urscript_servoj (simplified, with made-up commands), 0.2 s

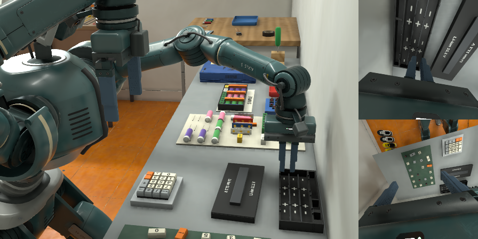R joints 160 52 -117 102 -44 112 -131, 318 -264 327, 0 0 -100, 0 100 0, 110. L joints 108 -2 -125 44 -52 81 -53, 596 33 60, 0 0 -100, -100 -1 0, 12. Torso joints 264. Base. Camera 564 -907 577, -21 89 -39, 98 22 -4
right: servoj([2.7922, 0.9030, -2.0416, 1.7756, -0.7608, 1.9531, -2.2867])
right: rq_move(0)
left: servoj([1.8845, -0.0390, -2.1785, 0.7617, -0.9030, 1.4076, -0.9178])
left: rq_move(227)
set_torso([0.264])
set_base([0.000, 0.000, 0.0000])

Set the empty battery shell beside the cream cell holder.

left: servoj([1.8858, -0.0376, -2.1782, 0.7647, -0.9034, 1.4066, -0.9194])
set_base([0.000, 0.000, 0.0001])
